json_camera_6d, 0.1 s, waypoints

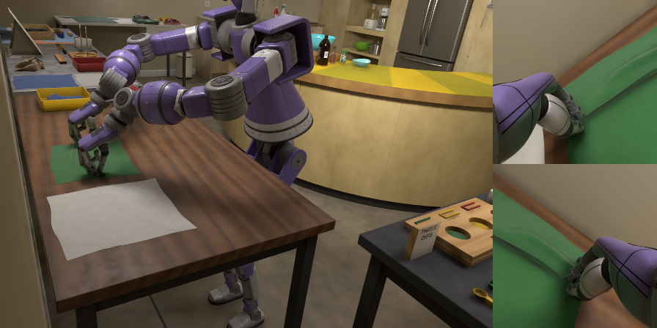R -534 -70 1292, -9 91 41, -88 12 -46, 0, tips 15 37 124, 24 50 126, 7 51 126, -11 43 56. L -436 15 1127, -9 91 41, 88 -12 46, 0, tips 15 -34 125, 23 -49 125, 7 -48 126, -10 -43 56. Base. Camera 1409, 8 -91 -41
{"right": {"position": [-0.534, -0.070, 1.292], "rotation": [0.473, 0.398, -0.786, -0.877, 0.124, -0.464], "gripper": 0.000, "thumb": [0.015, 0.037, 0.124], "index": [0.024, 0.050, 0.126], "middle": [0.007, 0.051, 0.126], "ring": [-0.011, 0.043, 0.056]}, "left": {"position": [-0.436, 0.015, 1.127], "rotation": [-0.470, -0.405, 0.784, 0.878, -0.121, 0.463], "gripper": 0.000, "thumb": [0.015, -0.034, 0.125], "index": [0.023, -0.049, 0.125], "middle": [0.007, -0.048, 0.126], "ring": [-0.010, -0.043, 0.056]}, "base": [0.000, 0.000, 0.000]}

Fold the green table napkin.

{"right": {"position": [-0.535, -0.066, 1.295], "rotation": [0.471, 0.400, -0.786, -0.878, 0.129, -0.461], "gripper": 0.000, "thumb": [0.016, 0.049, 0.121], "index": [0.022, 0.045, 0.123], "middle": [0.006, 0.044, 0.123], "ring": [-0.011, 0.043, 0.056]}, "left": {"position": [-0.436, 0.020, 1.128], "rotation": [-0.470, -0.403, 0.785, 0.878, -0.126, 0.461], "gripper": 0.000, "thumb": [0.016, -0.049, 0.120], "index": [0.022, -0.043, 0.124], "middle": [0.006, -0.041, 0.122], "ring": [-0.010, -0.042, 0.056]}, "base": [0.000, -0.001, 0.000]}
